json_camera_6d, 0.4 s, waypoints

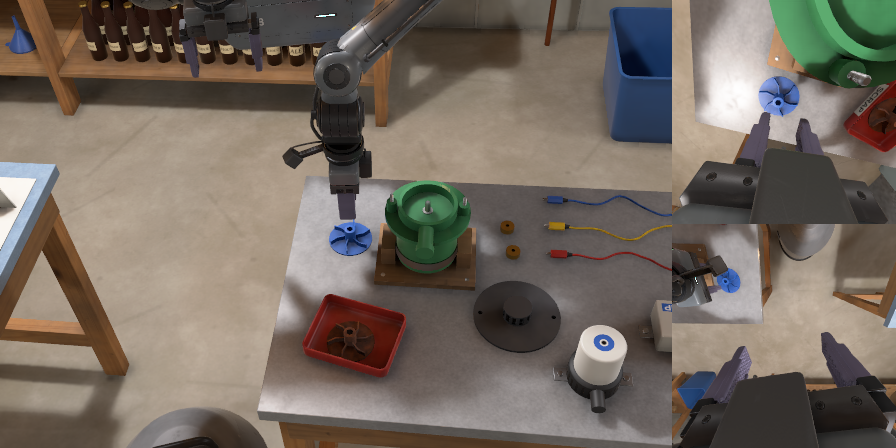R -181 -264 1348, 6 67 74, -100 10 0, 94. L 21 -36 1460, 6 67 74, -3 75 -67, 36. Base. Camera 1973, -6 -67 -74
{"right": {"position": [-0.181, -0.264, 1.348], "rotation": [0.073, 0.739, -0.670, -0.995, 0.096, -0.003], "gripper": 0.094}, "left": {"position": [0.021, -0.036, 1.460], "rotation": [0.998, -0.023, -0.066, -0.026, 0.746, -0.665], "gripper": 0.036}, "base": [0.000, 0.000, 0.000]}

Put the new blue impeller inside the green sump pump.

{"right": {"position": [-0.180, -0.264, 1.348], "rotation": [0.073, 0.739, -0.670, -0.995, 0.096, -0.003], "gripper": 0.094}, "left": {"position": [0.023, -0.029, 1.483], "rotation": [0.948, 0.192, -0.254, -0.312, 0.722, -0.618], "gripper": 0.036}, "base": [0.000, 0.000, 0.000]}
